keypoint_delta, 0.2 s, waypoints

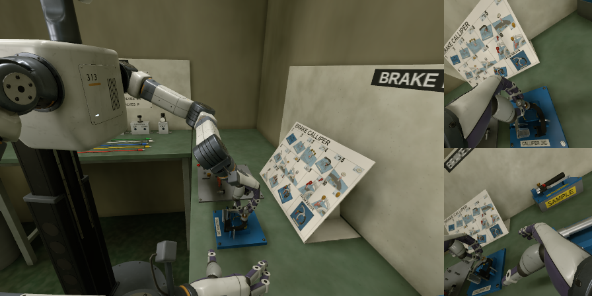R 41 390 308, 25 36 90, 96 0 -27, 96, tips 15 -12 123, 21 106 124, 4 106 125, -13 107 122, -28 104 102. L 79 392 488, 0 100 0, -93 0 -38, 13, tips 15 -33 124, 24 -61 125, 7 -62 125, -10 -42 56, -22 -41 51. Base. Camera 474, 1 37 93, 100 -2 0

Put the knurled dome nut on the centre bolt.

Ri500500500r500500500 L500504500512500505488500495t501491497i499505498m500506498r499500500l500500500 B500500500
